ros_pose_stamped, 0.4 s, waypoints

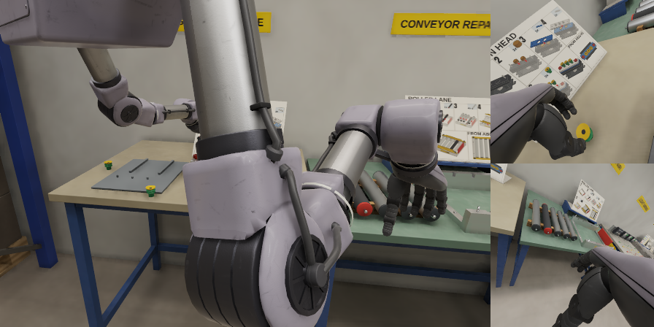R 401 -340 167, 0 0 -100, 100 0 0, 96, tips 15 -12 123, 26 105 124, 5 106 125, -16 106 122, -40 102 103. L 572 474 69, 0 0 -100, -99 -15 0, 44, tips 15 -17 125, 23 -77 126, 5 -77 125, -11 -40 66, -27 -38 60. Base. Camera -161 -480 444, 67 66 -33, 71 -70 2
right_pose: {position: {x: 0.4005, y: -0.3400, z: 0.1667}, orientation: {x: -0.706, y: -0.709, z: -0.002, w: 0.000}}
right_gripper: {position: 0.0960}
right_thumb: {thumb_x: 0.0150, thumb_y: -0.0121, thumb_z: 0.1230}
right_index: {index_x: 0.0259, index_y: 0.1055, index_z: 0.1244}
right_middle: {middle_x: 0.0050, middle_y: 0.1064, middle_z: 0.1253}
right_ring: {ring_x: -0.0161, ring_y: 0.1062, ring_z: 0.1217}
right_little: {little_x: -0.0397, little_y: 0.1021, little_z: 0.1032}
left_pose: {position: {x: 0.5716, y: 0.4735, z: 0.0688}, orientation: {x: 0.759, y: -0.651, z: 0.001, w: 0.002}}
left_gripper: {position: 0.0443}
left_thumb: {thumb_x: 0.0148, thumb_y: -0.0174, thumb_z: 0.1246}
left_index: {index_x: 0.0232, index_y: -0.0767, index_z: 0.1257}
left_middle: {middle_x: 0.0050, middle_y: -0.0767, middle_z: 0.1254}
left_ring: {ring_x: -0.0113, ring_y: -0.0399, ring_z: 0.0657}
left_little: {little_x: -0.0271, little_y: -0.0377, little_z: 0.0595}
base: {forward: 0.0000, left: 0.0000, turn_left: 0.000}

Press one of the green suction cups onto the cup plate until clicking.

right_pose: {position: {x: 0.4004, y: -0.3399, z: 0.1666}, orientation: {x: -0.705, y: -0.709, z: -0.002, w: 0.000}}
right_thumb: {thumb_x: 0.0150, thumb_y: -0.0120, thumb_z: 0.1231}
right_index: {index_x: 0.0259, index_y: 0.1054, index_z: 0.1244}
right_middle: {middle_x: 0.0050, middle_y: 0.1063, middle_z: 0.1253}
right_ring: {ring_x: -0.0161, ring_y: 0.1062, ring_z: 0.1218}
right_little: {little_x: -0.0397, little_y: 0.1020, little_z: 0.1032}
left_pose: {position: {x: 0.5707, y: 0.4737, z: 0.0641}, orientation: {x: 0.759, y: -0.651, z: -0.001, w: 0.000}}
left_thumb: {thumb_x: 0.0149, thumb_y: -0.0181, thumb_z: 0.1245}
left_index: {index_x: 0.0228, index_y: -0.0768, index_z: 0.1256}
left_middle: {middle_x: 0.0050, middle_y: -0.0772, middle_z: 0.1254}
left_ring: {ring_x: -0.0115, ring_y: -0.0400, ring_z: 0.0654}
left_little: {little_x: -0.0274, little_y: -0.0377, little_z: 0.0589}
base: {forward: -0.0001, left: -0.0003, turn_left: 0.001}
